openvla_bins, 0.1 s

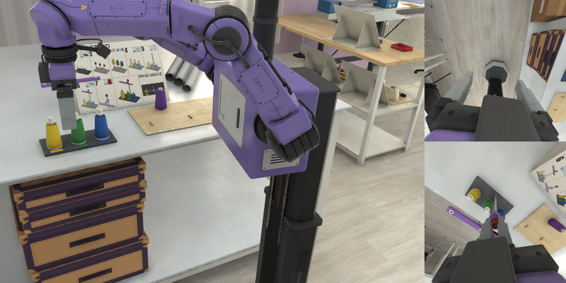R -528 -282 1541, -4 88 47, 20 -46 87, 15. L -314 -61 931, -4 88 48, -31 -46 83, 94. Base. Camera 1689, 4 -88 -48

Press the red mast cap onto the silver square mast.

128 130 128 128 128 128 1 128 128 128 128 128 128 255 128 128 128
